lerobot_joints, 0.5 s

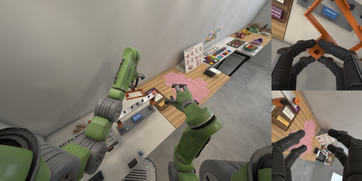R joints -1 -17 30 148 134 126 135, 459 -197 1250, 87 -1 -50, 50 2 87, 45, tips 18 -31 147, 18 31 147, -18 31 147, -18 -30 147. L joints -15 23 64 28 115 153 104, 593 60 1134, 0 1 -100, -90 44 0, 2, tips 19 9 144, 18 -9 144, -18 -8 143, -18 8 143. Torso joints 830. Base. Camera 111 4 1672, 63 4 -77, 7 -100 0
{"right_j1.pos": -1.0, "right_j2.pos": -16.8, "right_j3.pos": 29.8, "right_j4.pos": 148.1, "right_j5.pos": 134.4, "right_j6.pos": 125.9, "right_j7.pos": 134.6, "right_grip.pos": 36, "right_thumb_x.pos": 18.5, "right_thumb_y.pos": -30.6, "right_thumb_z.pos": 146.7, "right_index_x.pos": 18.4, "right_index_y.pos": 30.8, "right_index_z.pos": 146.9, "right_middle_x.pos": -18.4, "right_middle_y.pos": 30.6, "right_middle_z.pos": 147.0, "right_ring_x.pos": -18.4, "right_ring_y.pos": -30.2, "right_ring_z.pos": 146.6, "left_j1.pos": -15.2, "left_j2.pos": 23.2, "left_j3.pos": 64.1, "left_j4.pos": 27.8, "left_j5.pos": 114.9, "left_j6.pos": 153.5, "left_j7.pos": 104.2, "left_grip.pos": 1, "left_thumb_x.pos": 19.2, "left_thumb_y.pos": 8.8, "left_thumb_z.pos": 143.6, "left_index_x.pos": 18.4, "left_index_y.pos": -9.0, "left_index_z.pos": 143.5, "left_middle_x.pos": -18.4, "left_middle_y.pos": -8.0, "left_middle_z.pos": 143.4, "left_ring_x.pos": -18.4, "left_ring_y.pos": 7.9, "left_ring_z.pos": 143.4, "t1.pos": 830.4, "forward.pos": 0.0, "left.pos": 0.0, "turn_left.pos": 0.0}

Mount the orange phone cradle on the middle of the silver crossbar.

{"right_j1.pos": -1.0, "right_j2.pos": -16.1, "right_j3.pos": 30.0, "right_j4.pos": 147.8, "right_j5.pos": 133.6, "right_j6.pos": 127.1, "right_j7.pos": 133.8, "right_grip.pos": 36, "right_thumb_x.pos": 18.5, "right_thumb_y.pos": -30.1, "right_thumb_z.pos": 146.7, "right_index_x.pos": 18.4, "right_index_y.pos": 30.8, "right_index_z.pos": 146.9, "right_middle_x.pos": -18.4, "right_middle_y.pos": 31.0, "right_middle_z.pos": 146.9, "right_ring_x.pos": -18.4, "right_ring_y.pos": -30.3, "right_ring_z.pos": 146.5, "left_j1.pos": -22.8, "left_j2.pos": -1.2, "left_j3.pos": 88.8, "left_j4.pos": 28.0, "left_j5.pos": 111.4, "left_j6.pos": 157.6, "left_j7.pos": 127.7, "left_grip.pos": 0, "left_thumb_x.pos": 18.7, "left_thumb_y.pos": -8.4, "left_thumb_z.pos": 133.9, "left_index_x.pos": 18.4, "left_index_y.pos": 18.0, "left_index_z.pos": 127.5, "left_middle_x.pos": -18.4, "left_middle_y.pos": 17.8, "left_middle_z.pos": 127.5, "left_ring_x.pos": -18.4, "left_ring_y.pos": -19.0, "left_ring_z.pos": 126.4, "t1.pos": 827.7, "forward.pos": 0.0, "left.pos": 0.0, "turn_left.pos": 0.0}
